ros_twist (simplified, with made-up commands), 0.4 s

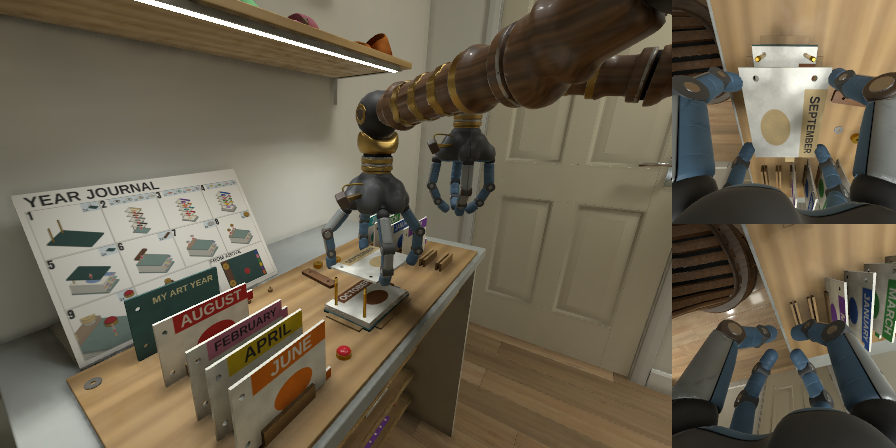R 462 -246 987, 0 0 -100, 46 -89 0, 33, tips 0 -27 179, 27 0 179, 1 26 179, -27 0 179. L 550 -6 908, 0 1 -100, 71 71 1, 146, tips 0 86 179, 81 -2 179, 2 -80 179, -85 1 179. Base. Camera 249 504 1168, 59 -75 -30, -79 -61 -1

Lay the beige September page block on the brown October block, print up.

right_twist: {linear: {x: -0.001, y: 0.001, z: 0.001}, angular: {x: 0.00, y: 0.00, z: 0.00}}
right_gripper: {position: 0.033}
right_thumb: {thumb_x: 0.000, thumb_y: 0.000, thumb_z: 0.000}
right_index: {index_x: 0.000, index_y: 0.000, index_z: 0.000}
right_middle: {middle_x: 0.000, middle_y: 0.000, middle_z: 0.000}
right_ring: {ring_x: 0.000, ring_y: 0.000, ring_z: 0.000}
left_twist: {linear: {x: 0.002, y: 0.039, z: -0.026}, angular: {x: 0.00, y: 0.00, z: 0.00}}
left_gripper: {position: 0.131}
left_thumb: {thumb_x: 0.000, thumb_y: 0.000, thumb_z: 0.000}
left_index: {index_x: 0.000, index_y: 0.000, index_z: 0.000}
left_middle: {middle_x: 0.000, middle_y: 0.000, middle_z: 0.000}
left_ring: {ring_x: 0.000, ring_y: 0.000, ring_z: 0.000}
cmd_vel: {linear: {x: 0.000, y: 0.000}, angular: {z: 0.000}}
